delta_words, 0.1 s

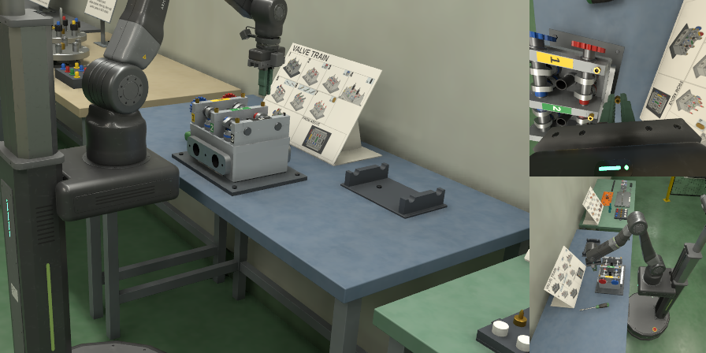R 27 500 1955, -1 100 0, 61 0 79, 9. Base. Camera 695, 2 36 93, 100 -5 0

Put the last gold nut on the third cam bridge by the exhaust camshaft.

R right 22 up 14 near 50 ccw 18 close 3 B500500500
